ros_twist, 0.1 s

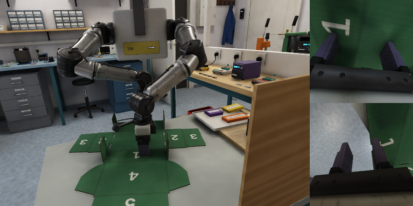R 356 12 54, 4 0 -100, 100 0 4, 40. L 594 14 15, 0 0 -100, -100 0 0, 84. Camera 1248 67 429, -94 -1 -34, 1 100 -5

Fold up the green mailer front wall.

right_twist: {linear: {x: 0.021, y: -0.089, z: -0.038}, angular: {x: -0.02, y: -0.89, z: 0.00}}
right_gripper: {position: 0.040}
left_twist: {linear: {x: 0.001, y: 0.000, z: 0.000}, angular: {x: 0.00, y: 0.00, z: 0.00}}
left_gripper: {position: 0.085}
